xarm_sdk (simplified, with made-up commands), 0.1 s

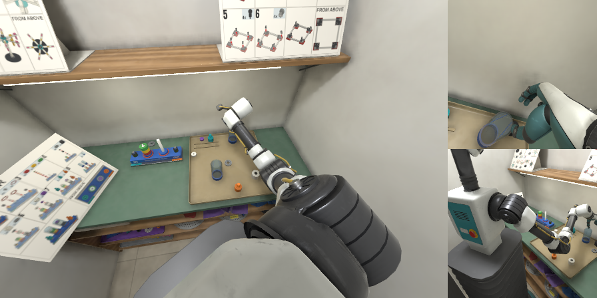R 543 -529 171, 16 -10 -98, 70 -69 19, 50, tips 15 15 124, 24 80 126, 6 79 126, -10 40 66, -21 39 60. Base. Head -38 50. Camera 52 -53 720, 50 -39 -77, -62 -79 0
arm.set_servo_cartesian([542.8, -529.0, 171.2, 169.2, -2.4, 45.5])
arm.set_gripper_position(441)
arm.move_thumb(14.9, 14.6, 124.0)
arm.move_index(23.8, 79.6, 125.5)
arm.move_middle(6.1, 79.2, 125.5)
arm.move_ring(-9.6, 39.8, 66.2)
arm.move_little(-21.1, 38.9, 59.8)
base.move(0.0, 0.0, 0.0)
head.move(-38.1, 50.0)

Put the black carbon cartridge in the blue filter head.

arm.set_servo_cartesian([532.3, -575.0, 144.8, 173.1, -1.1, 49.2])
arm.move_thumb(14.9, 14.4, 124.0)
arm.move_middle(6.1, 79.1, 125.4)
arm.move_ring(-9.7, 40.1, 65.6)
arm.move_little(-20.8, 38.9, 59.7)
base.move(0.1, 0.1, 0.0)
